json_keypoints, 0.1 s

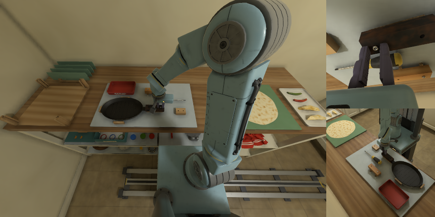R 376 212 74, 0 1 -100, 7 100 1, 18. Camera 11 185 591, 55 1 -83, 1 -100 0
{"arm": {"points": [376.1, 210.9, 193.5, 374.9, 193.2, 73.4, 377.5, 230.7, 73.7]}}

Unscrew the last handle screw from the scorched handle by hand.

{"arm": {"points": [379.8, 211.2, 193.5, 370.4, 195.1, 73.5, 390.0, 227.1, 73.6]}}
